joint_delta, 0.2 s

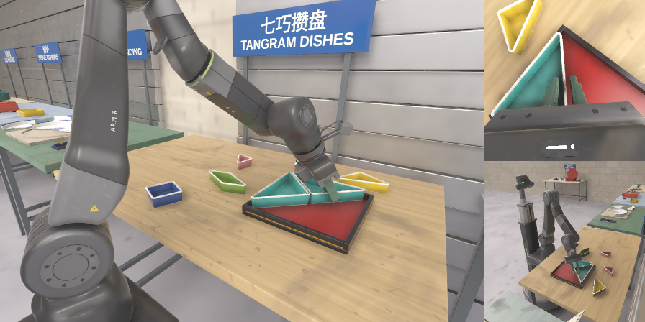R joints 21 25 99 -18 25 39, 525 -277 39, 44 -31 -85, -70 -71 -10, 20. Torso joints 266. Base. Camera -52 -435 320, 76 56 -34, 60 -80 0

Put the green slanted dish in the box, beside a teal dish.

R500495501503504497500
